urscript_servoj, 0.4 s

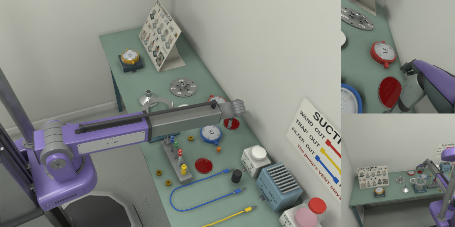R joints 8 84 294 32 -64 -62, 883 -11 845, 0 0 -100, 70 71 0, 93, tips 15 -15 119, 21 110 116, 4 111 119, -12 112 116, -28 108 94. Torso joints 621. Base. Camera 147 -759 2017, 30 59 -75, 89 -45 0
servoj([0.1319, 1.4742, 0.294, 0.5660, -1.1172, -1.0841])
rq_move(0)
set_thumb([0.015, -0.015, 0.119])
set_index([0.021, 0.110, 0.116])
set_middle([0.004, 0.111, 0.119])
set_ring([-0.012, 0.112, 0.116])
set_little([-0.028, 0.108, 0.094])
set_torso([0.621])
set_base([0.000, 0.000, 0.0000])

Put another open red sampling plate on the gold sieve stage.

servoj([0.1297, 1.4687, 0.295, 0.5659, -1.1111, -1.0841])
set_thumb([0.015, -0.013, 0.121])
set_index([0.021, 0.104, 0.119])
set_middle([0.004, 0.109, 0.121])
set_ring([-0.012, 0.109, 0.118])
set_little([-0.028, 0.101, 0.099])
